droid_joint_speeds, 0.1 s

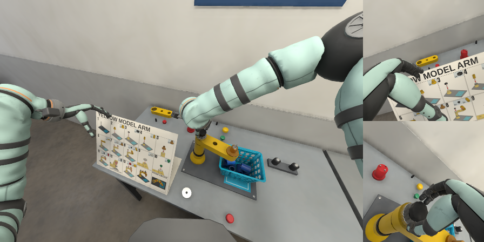R joints 122 34 -116 110 107 -87 162, 462 -74 230, 0 0 -100, 79 -61 0, 47, tips 12 10 104, 20 68 105, 5 69 105. L joints 23 50 20 123 115 -121 75, 419 309 309, -3 -42 -91, -100 9 0, 81, tips 13 10 103, 18 -89 104, 3 -90 105. Torso joints 297. Base. Head 2 40. Camera 116 4 629, 72 2 -70, 3 -100 0

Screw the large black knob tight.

[-0.33, 0.66, 0.28, 0.60, -1.32, 0.49, -1.15, 0.43, 0.000, 0.000, 0.000, 0.000, 0.000, 0.000, 0.000, 0.000, 0.000, 0.01, 0.01, -0.02, 0.02, -0.01, 0.00, 0.03, 0.00, 0.000, 0.000, 0.000, 0.000, 0.000, 0.000, 0.000, 0.000, 0.000, 0.000, 0.000, 0.000, 0.00, 0.00, 0.00]
